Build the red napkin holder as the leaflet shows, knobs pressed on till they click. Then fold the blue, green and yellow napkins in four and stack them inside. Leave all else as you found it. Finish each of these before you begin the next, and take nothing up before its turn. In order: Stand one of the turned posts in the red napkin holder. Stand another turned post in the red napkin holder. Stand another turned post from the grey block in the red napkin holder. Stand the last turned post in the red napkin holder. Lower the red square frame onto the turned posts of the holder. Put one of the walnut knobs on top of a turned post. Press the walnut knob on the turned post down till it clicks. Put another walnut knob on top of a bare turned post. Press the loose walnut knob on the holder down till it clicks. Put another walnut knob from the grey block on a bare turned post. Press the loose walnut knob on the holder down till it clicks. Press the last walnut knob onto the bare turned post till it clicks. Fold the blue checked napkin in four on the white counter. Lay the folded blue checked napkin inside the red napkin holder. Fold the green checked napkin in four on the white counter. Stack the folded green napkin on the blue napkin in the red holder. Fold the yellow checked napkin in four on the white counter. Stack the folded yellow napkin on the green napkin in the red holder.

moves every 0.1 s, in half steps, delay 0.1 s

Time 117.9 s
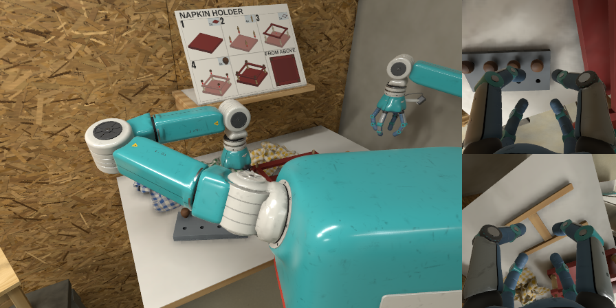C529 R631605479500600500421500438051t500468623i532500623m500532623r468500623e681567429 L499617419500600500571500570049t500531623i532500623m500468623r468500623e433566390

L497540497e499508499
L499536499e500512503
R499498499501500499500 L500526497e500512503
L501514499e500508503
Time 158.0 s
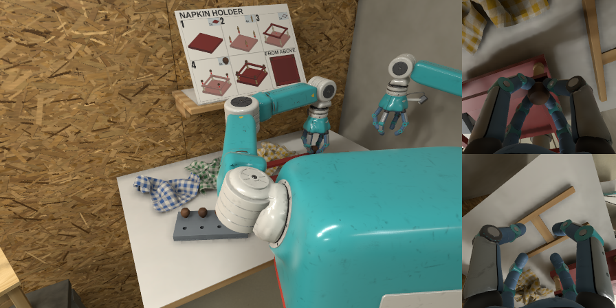C529 R632605480501600501420501440051t500468623i532500623m500532623r468500623e681567428 L567617471500600501569500572018t500516621i516500621m500485621r485500621e505570434

Lt500502500i501500500m500499500r499500500
Lt500502500i502500500m500498500r498500500
Lt500503499i503500499m500497499r497500499
Lt500509500i509500500m500489500r489500500
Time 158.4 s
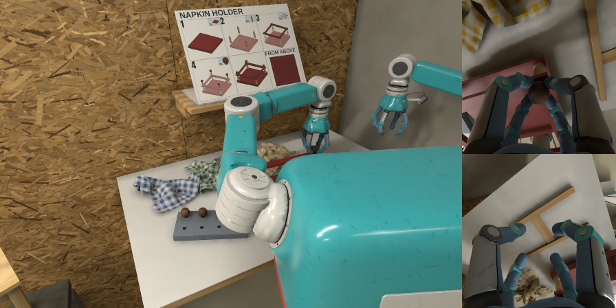C529 R632605480501600501420501440051t500468623i532500623m500532623r468500623e681567428 L567616470500600500569500572024t500519622i519500622m500482622r482500622e505570434

Lt500511501i512500501m500488501r487500501
Lt500508501i509500501m500490501r490500501
Lm500495501
Lt500501501
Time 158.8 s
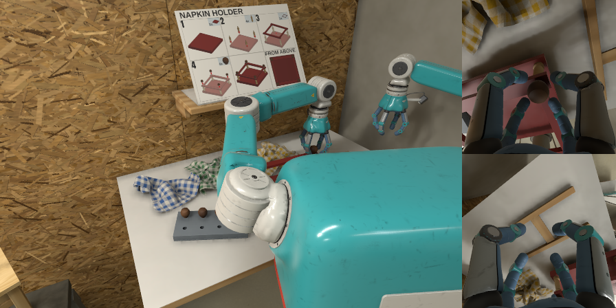C529 R632605480501600501420501440051t500468623i532500623m500532623r468500623e681567428 L567616470500600500569500572045t500530623i530500623m500471623r471500623e505570434

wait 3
L500490500
L499482499
L498470496
L494462492
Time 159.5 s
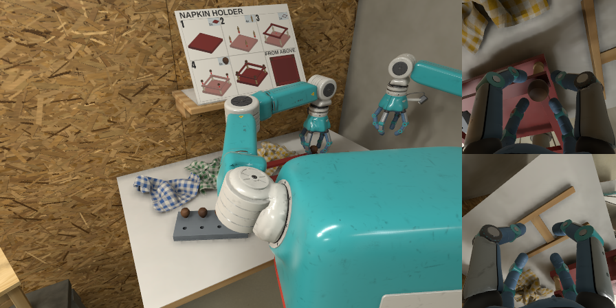C529 R632605480501600501420501440051t500468623i532500623m500532623r468500623e681567428 L567614470500600500569500572046t500530623i530500623m500470623r471500623e505568434

L482462484
L469466474
L453476462
L443486453
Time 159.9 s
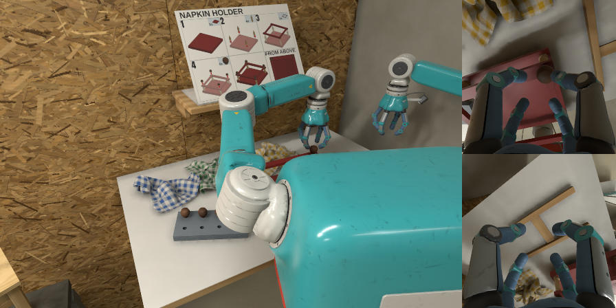C529 R632605480501600500420501440051t500468623i532500623m500532623r468500623e681567428 L564608467500600500569500572046t500530623i530500623m500470623r471500623e500565434

L436494446
L433496443
L431498442
L431498442
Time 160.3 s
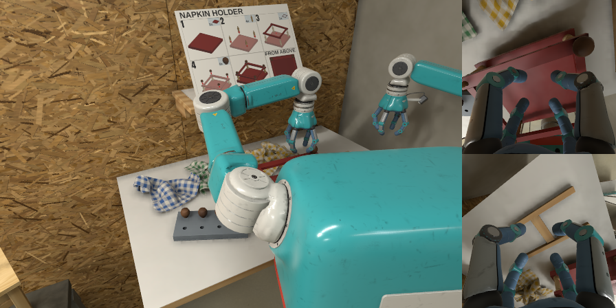C529 R632605480501600500420501440051t500468623i532500623m500532623r468500623e681567429 L550606457500600501569499572046t500530623i530500623m500470623r471500623e483565431

L431496445
L431496445
L433496443
L433496443
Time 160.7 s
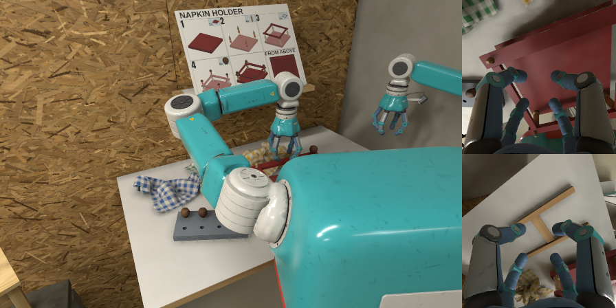C529 R632605480501600500420501440051t500468623i532500623m500532623r468500623e681567428 L535606445500600501569500572046t500530623i530500623m500470623r471500623e466565424

L431498445
L429500448
L426502453
L425504458
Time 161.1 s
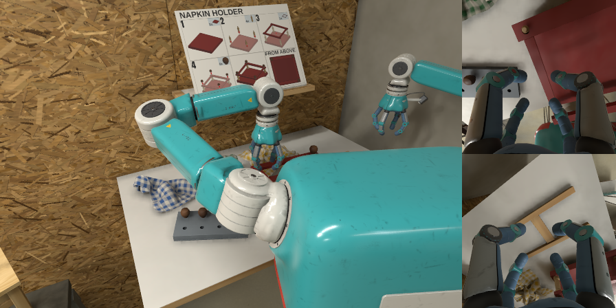C529 R632605480501600500420501440051t500468623i532500623m500532623r468500623e681567429 L520607433500600501569500572046t500530623i530500623m500470623r471500623e451565413

L421506462
L419508466
L421508468
L422510469
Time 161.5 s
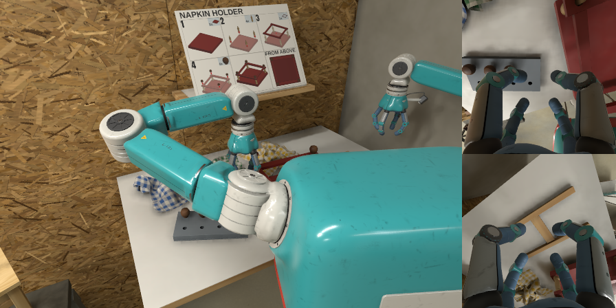C529 R632605480501600500420501440051t500468623i532500623m500532623r468500623e681567429 L500609424500600500569500572046t500530623i530500623m500470623r471500623e434564390

L434518474
L448528479
L466542487
L481550494
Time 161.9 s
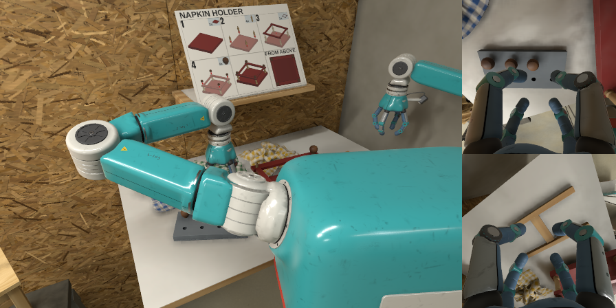C529 R632605479501600501420501440051t500468623i532500623m500532623r468500623e681567429 L488613420500600500569500572046t500530623i530500623m500470623r471500623e430563377

L493550496
L500544497
L501532499
L500520497
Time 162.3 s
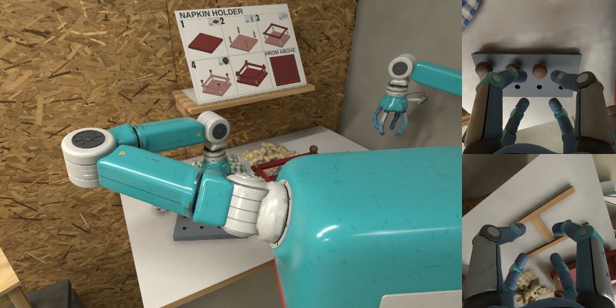C529 R632605480501600501420501439051t500468623i532500623m500532623r468500623e681567429 L486625419500600500569500572046t500530623i530500623m500470623r471500623e428566375

L500508497
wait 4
L500498500
hold
L500498500
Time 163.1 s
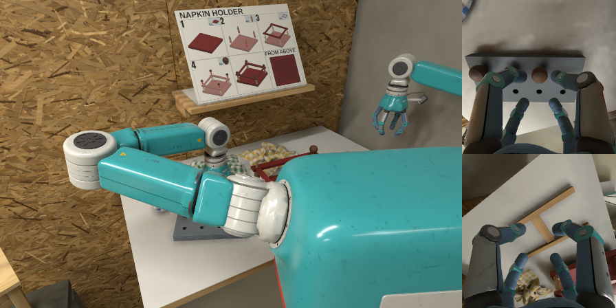C529 R632605480501600501420501440051t500468623i532500623m500532623r468500623e681567429 L486627419500600500569500572046t500530623i530500623m500470623r471500623e428566375

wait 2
L501500499499500499500t500497500i497500500m500503500r503500500
L501504499t500491497i488500496m500512496r512500496
L500512497t500497500i498500500m500503500r502500500
L500520497t500490496i487500495m500514495r513500495
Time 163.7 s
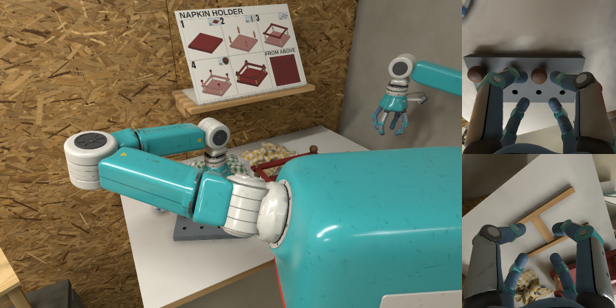C529 R632605480501600501420501440051t500468623i532500623m500532623r468500623e681567429 L486628419500600500569500572035t500525622i524500621m500476622r476500621e428567376

L500526497t500503501i503500502m500496502r496500502
L501528499i503500502e499504504
L501526499e499504504
L501520499
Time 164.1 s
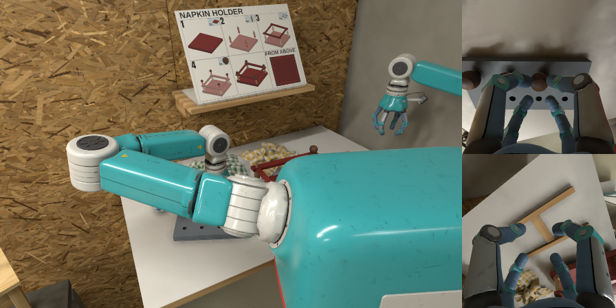C529 R632605480501600501420501439051t500468623i532500623m500532623r468500623e681567429 L486635419500600499569500572036t500525622i524500622m500476623r476500622e428569377

L500514497
L499508499
hold
hold
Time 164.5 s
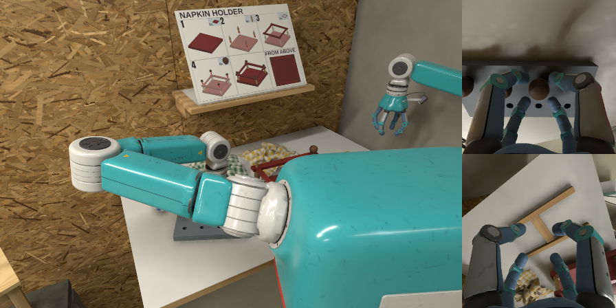C529 R632605480501600501420501440051t500468623i532500623m500532623r468500623e681567429 L486638419500600500569500572039t500527623i526500623m500474623r474500623e428570377

L501498499
hold
Lt500497500i496500500m500504500r504500500
Lt500490500i495500500m500510500r510500500
Li495500500m500505500
Lt500496500i495500500m500506500r505500500
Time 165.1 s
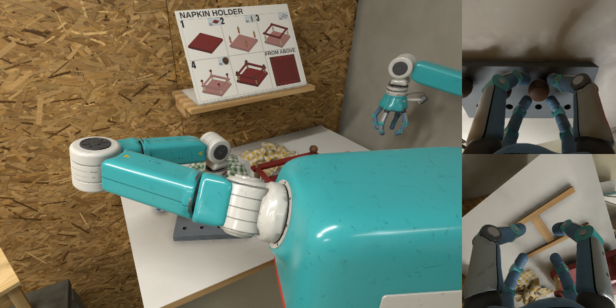C529 R632605480501600501420501440051t500468623i532500623m500532623r468500623e681567429 L486638419500600500569500572026t500519623i522500623m500479623r480500623e428570377

Lt500497500i495500500m500504500r504500500
Lt500499500i497500500m500501500r501500500
Lt500486493i480500489m500520489r520500489
Lt500475484i466500475m500535474r534500475
Lt500474481i464500471m500537470r536500471
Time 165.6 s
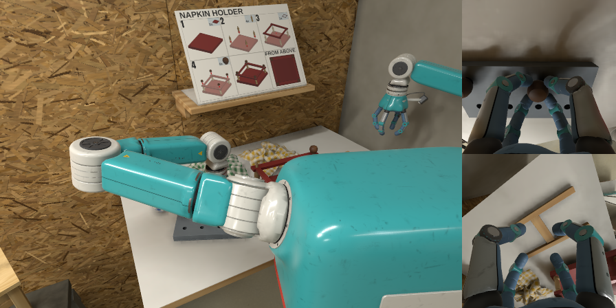C529 R632605480501600501420501440051t500468623i532500623m500532623r468500623e681567429 L486638419500600500569500572023t500517623i520500623m500481623r483500623e428570377

Lt500481488i470500480m500530479r527500481
Lt500484491i471500482m500529481r524500485
Lt500483490i470500480m500531479r526500483
Lt500482489i469500478m500533477r527500481
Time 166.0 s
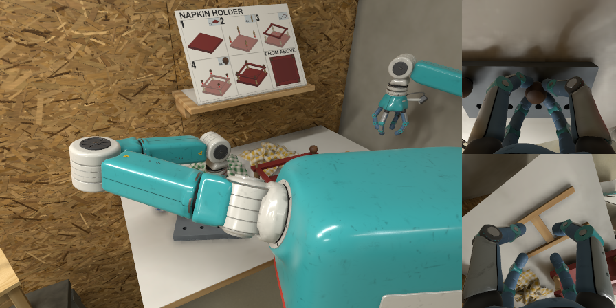C529 R632605480501600501420501440051t500468623i532500623m500532623r468500623e681567429 L486638419500600500569500572019t500514621i519500622m500482623r486500621e428570377

Lt500482489i469499479m500532478r527499482
L501494499
L501490499t500483490i470499480m501531479r526499483
L499484499
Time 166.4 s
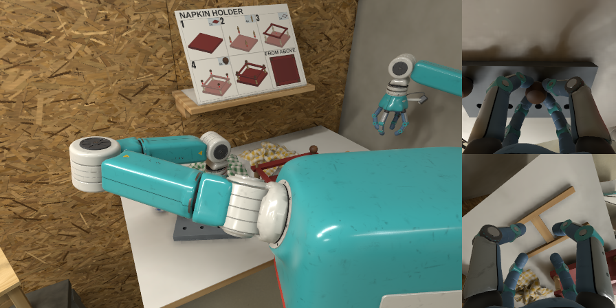C529 R632605480501600501420501440051t500468623i532500623m500532623r468500623e681567429 L486637419500600500569500572019t500514621i519500622m500482623r486500621e428570377

L499478499i470499480m501531479r525499483
L499468499i470499480m501531479r525499483
L501458499i470499480m501531479r525499483
L501444499i470498480m501531479r525498484
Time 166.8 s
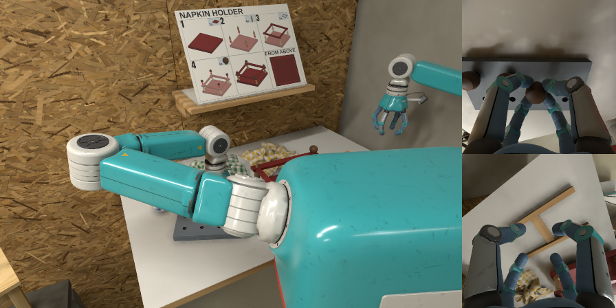C529 R632605480501600501420501440051t500468623i532500623m500532623r468500623e681567429 L486631419500600500569500572019t500514621i519500622m500482623r486500621e428567376

L500432500t500484490i470498480m501531479r525498484
L500424500i470498480m501531479r525498484
L506424500i470498480m502531479r525498484
L518434501i470498480m502531479r525498484
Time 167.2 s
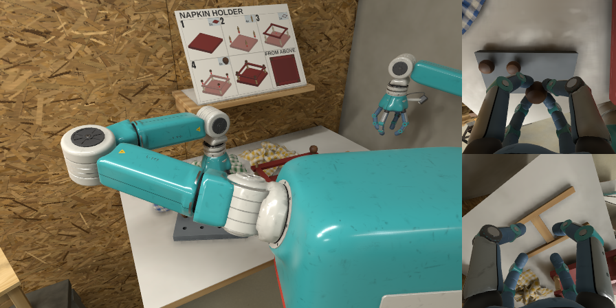C529 R632605480501600501420501440051t500468623i532500623m500532623r468500623e681567429 L486618419500600500569500572019t500514621i519500622m500482623r486500621e429563374

L534448501i470498480m502531479r525498484
L555466502i470498480m502531479r525498484
L574480503i470498480m502531479r525497484
L584488504i470497480m502531479r525497484e542502593
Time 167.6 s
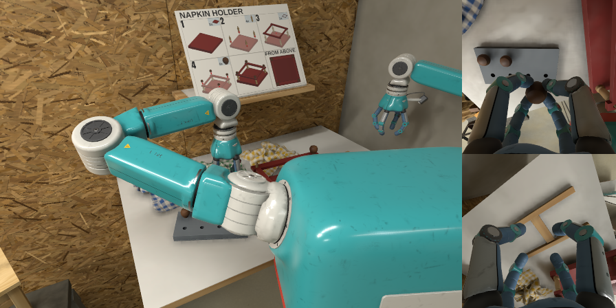C529 R632605479501600501420501439051t500468623i532500623m500532623r468500623e681567429 L495608420500600500569500572019t500514621i519500622m500482623r486500621e431562382

L588490505i470497480m502531479r525497484e552498594
L589492503i470497480m502531479r525497484
L586494504i470497480m502531479r525497484
L586492504i470497479m502531478r525497484
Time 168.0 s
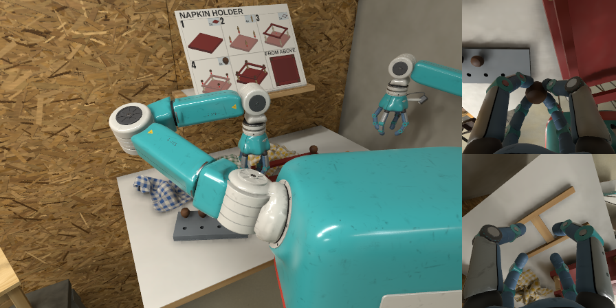C529 R632605480501600501420501440051t500468623i532500623m500532623r468500623e681567429 L517607421500600499569501572019t500514621i519500622m500482623r486500621e446563408

L589492503t501484491i470497479m502531478r525497484
L589494501i470497479m502532478r525497484
L588494499501500499500i469497479m502532478r525497484
L586496498i469497479m502532478r524497484
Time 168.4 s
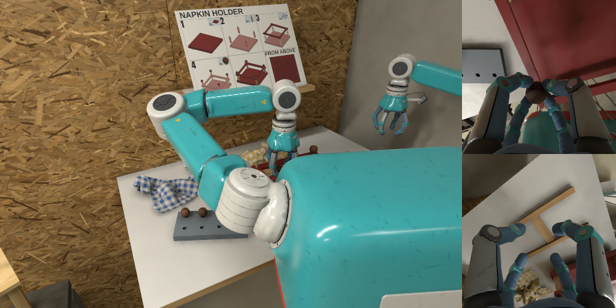C529 R632605480501600501420501440051t500468623i532500623m500532623r468500623e681567429 L536606422500600500569500572019t500515621i519500622m500482623r486500621e464562422

L588496496t501484491i470497479m503531478r524497485
L589496495t501484491i470497479m503531478r524496485
L589498495i470497479m503531478r524496485
L589498495t501485491i470497479m503531478r523496485
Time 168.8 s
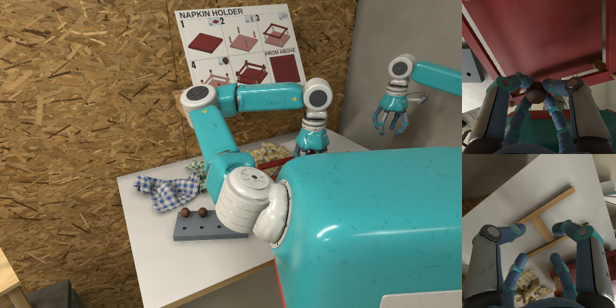C529 R632605480501600501420501440051t500468623i532500623m500532623r468500623e681567429 L555605421500600500569500572019t500515621i519500622m500482623r486500621e484560430

L587498494t501485491i470497479m503531478r523496485
L587496494t501485491i470496479m503531478r523496485
L586496495t501485491i470496479m503531478r523496485
L580498495i470496479m503531478r523496486
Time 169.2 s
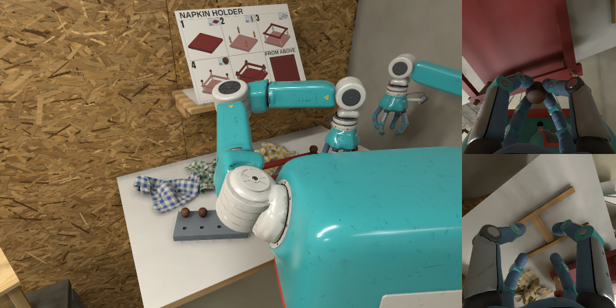C529 R632605480501600501420501440051t500468623i532500623m500532623r468500623e681567429 L575605420500600500569500572019t500515621i519500622m500482622r486500621e503558432

L569498496t501485492i470496479m503531478r523496486
L549498497t501485492i470496479m503532478r523496486
L531498496t501485492i470496479m503532478r523496486
L514498497t501485492i470496479m503532478r523496486
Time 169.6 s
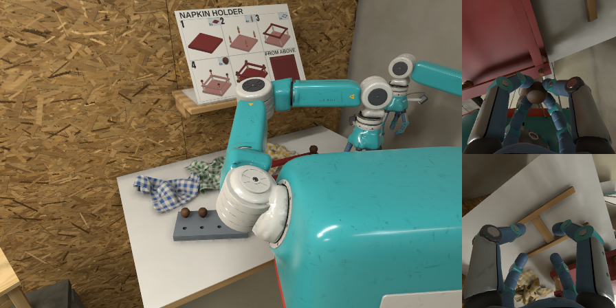C529 R632605480501600501420501440051t500468623i532500623m500532623r468500623e681567429 L586606420500600500569500572019t500515622i519500622m500482622r486500622e515558431

Lt501485492i470496479m503531478r522496486
Lt501486492i470496480m503531479r522496487
L499496499t501486492i471496480m503530479r521496487
Lt501487493i471496481m503530480r521495488
L500500500t501487493i471496481m503530480r520495488
L500504500t501487493i471496481m503530480r520495489
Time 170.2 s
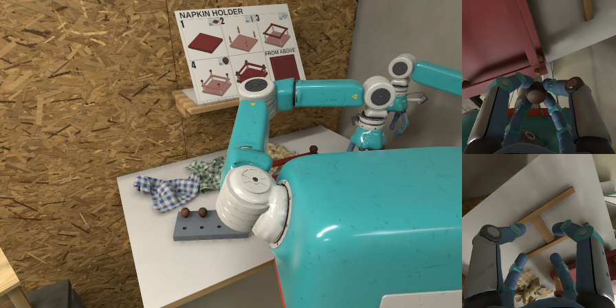C529 R632605480501600501420501440051t500468623i532500623m500532623r468500623e681567429 L587605420501600500569500572020t500515622i519500622m500482623r485500622e515558431

L500510500t501487493i471496481m503530480r520495489
L500514500501500501500t501487493i472496481m503530480r520495489
L500514500t501487493i472496481m503530480r520495488
L501514499t501488493i472495481m504529480r519495488
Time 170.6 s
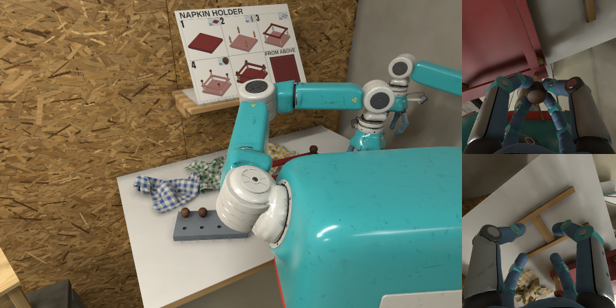C529 R632605480501600501420501440051t500468623i532500623m500532623r468500623e681567429 L587609420500600500569500572020t500515622i519500622m500482623r485500622e515559432

L501510499t501488493i472495481m504529480r519495489
L500506500t501488493i472495481m504529480r519495489
Lt501487493i471495480m504530479r520495488
Lt501486492i470495479m504531478r521495487
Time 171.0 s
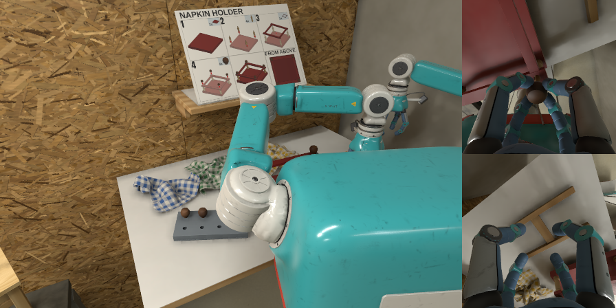C529 R632605480501600501420501440051t500468623i532500623m500532623r468500623e681567429 L587611421500600500569500572020t500515622i519500622m500482622r485500622e515560432

Lt501486492i470495479m504532478r522495487
Lt501486492i469495478m504532477r522495487
L500498497t501486492i469495478m504532477r522495487
L500500497t501486492i469495478m504532477r521495487
L501504499t501486492i469495478m504532477r521495487
L501506499t501486492i469495478m504532477r521495487
L500504497t501486492i469495478m504532477r521495487
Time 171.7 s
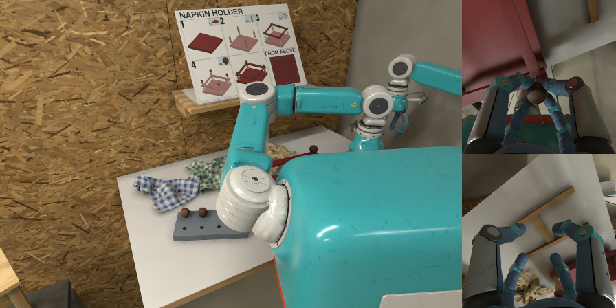C529 R632605480501600501420501440051t500468623i532500623m500532623r468500623e681567429 L587612421500600500569500572020t500515622i519500622m500482622r485500622e515561432

L500504497t501486492i469495478m504532477r521495487
L500504497t501486492i469495478m504532477r521494487
L500504497t501486492i469495478m504532477r521494487
L500504497t501486492i469495478m504532476r521494487
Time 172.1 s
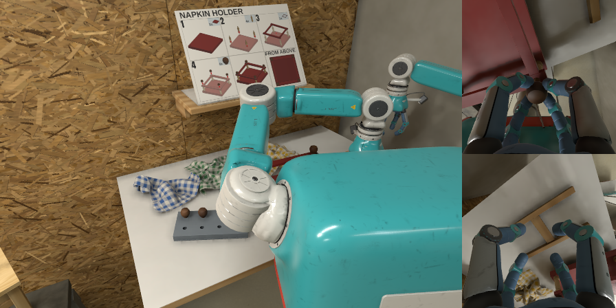C529 R632605480501600501420501440051t500468623i532500623m500532623r468500623e681567429 L587613421500600500569500572020t500515622i519500622m500482622r485500622e515562432

L500506497t501486493i469495478m504532477r521494488
L500506497t501486493i469495478m504532477r521494488
L501504499t501486493i469495478m504532477r521494488
L501504499t501486493i469495478m504532477r521494488
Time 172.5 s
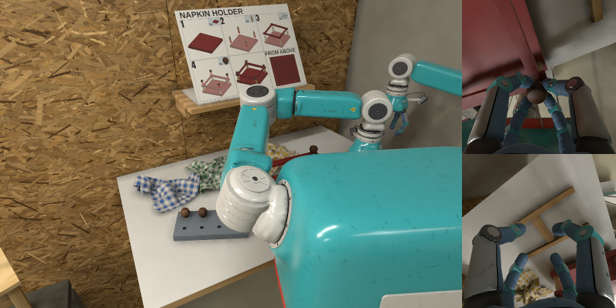C529 R632605480501600501420501440051t500468623i532500623m500532623r468500623e681567429 L587615420500600500569500572020t500515622i519500622m500482622r485500622e515563432

L500504497t501487492i470495479m504529480r520494488
L500504497t501488493i472495481m504528482r519494489
L500504497t501488493i473494482m504527482r518494489
L501504499t501488494i471495480m504531479r519494490
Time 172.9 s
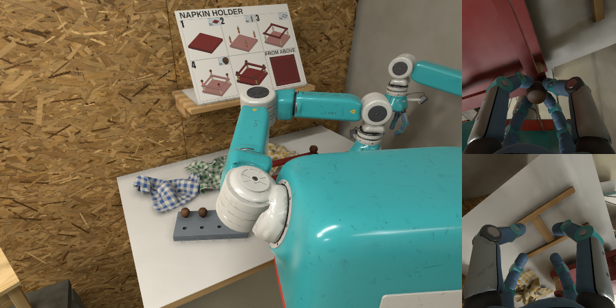C529 R632605480501600501420501440051t500468623i532500623m500532623r468500623e681567429 L587616420500600500569500572020t500515622i519500622m500482622r485500622e516563432

Lt501486492i468495477m504533475r522494487
L500498497t501481488i463495470m504538468r527494481
Lt501481488i463495470m503538468r528495480
Lt501481488i463495470m504537469r528494480
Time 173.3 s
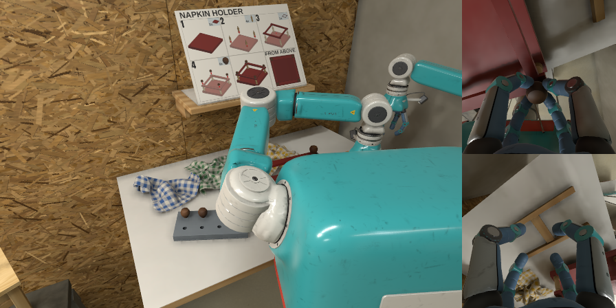C529 R632605480501600501420501440051t500468623i532500623m500532623r468500623e681567429 L587616420500600500569500572019t500515622i519500622m500482622r486500622e516563432

Lt501481489i464495472m504535473r527494481
Lt501482489i465495473m504535473r527494482
Lt501482489i464495472m504536472r527494482
Lt501488493i474498484m502526484r519498489
L500498500t500497499i493499497m501507497r505499498
Lt500501500i501500500m500499500r499500500
Lt500502500i502500500m500498500r498500500
